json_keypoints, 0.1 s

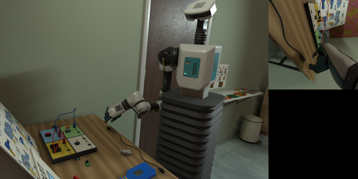R 323 -370 53, -12 -62 -78, 98 -22 2, 14, tips 15 27 124, 15 67 125, 7 44 74, -10 40 66, -21 40 59. Base. Camera 1079 367 501, -78 -58 -22, -61 79 7
{"arm": {"points": [338.0, -295.6, 145.8, 306.9, -366.0, 52.2, 339.9, -373.4, 52.9], "thumb": [15.1, 26.6, 124.3], "index": [14.9, 67.0, 125.1], "middle": [6.6, 43.7, 73.9], "ring": [-9.5, 40.3, 65.6], "little": [-20.9, 39.5, 59.3]}, "base": [0.0, 0.0, 0.000]}

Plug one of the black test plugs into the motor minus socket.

{"arm": {"points": [338.1, -293.5, 128.6, 305.9, -365.3, 36.5, 339.1, -372.3, 36.6], "thumb": [15.8, 26.8, 124.3], "index": [14.7, 66.8, 125.1], "middle": [6.5, 43.8, 74.1], "ring": [-9.6, 40.3, 64.8], "little": [-21.4, 39.5, 58.6]}, "base": [-0.1, 0.1, 0.000]}
